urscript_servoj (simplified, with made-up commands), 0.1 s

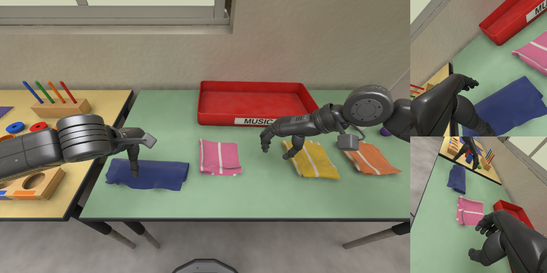R joints 101 69 -92 116 104 -54 -16, 439 -208 123, -3 4 -100, 50 86 2, 41, tips 15 19 125, 21 75 126, 4 75 125, -13 76 122, -28 78 110. L joints 81 58 -73 133 51 -86 71, 440 193 99, 0 0 -100, -100 1 0, 96, tips 15 12 123, 21 -104 125, 4 -106 125, -13 -107 122, -28 -104 102. Torso joints 206. Base. Head 0 40. Camera 141 0 512, 68 0 -74, 0 -100 0
right: servoj([1.7704, 1.2002, -1.6098, 2.0226, 1.8199, -0.9459, -0.2736])
right: rq_move(145)
right: set_thumb([0.015, 0.019, 0.125])
right: set_index([0.021, 0.075, 0.126])
right: set_middle([0.004, 0.075, 0.125])
right: set_ring([-0.013, 0.076, 0.122])
right: set_little([-0.028, 0.078, 0.110])
left: servoj([1.4213, 1.0158, -1.2808, 2.3211, 0.8885, -1.5018, 1.2446])
left: rq_move(0)
left: set_thumb([0.015, 0.012, 0.123])
left: set_index([0.021, -0.104, 0.125])
left: set_middle([0.004, -0.106, 0.125])
left: set_ring([-0.013, -0.107, 0.122])
left: set_little([-0.028, -0.104, 0.102])
set_torso([0.206])
set_base([0.000, 0.000, 0.0000])
set_head([0.0008, 0.6978])

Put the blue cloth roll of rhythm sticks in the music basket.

left: servoj([1.3516, 1.0305, -1.3142, 2.3253, 0.8047, -1.4443, 1.2462])
left: set_thumb([0.015, 0.013, 0.123])
left: set_index([0.021, -0.106, 0.125])
left: set_middle([0.004, -0.107, 0.126])
left: set_ring([-0.012, -0.107, 0.122])
left: set_little([-0.029, -0.104, 0.102])
set_base([0.000, 0.000, -0.0001])
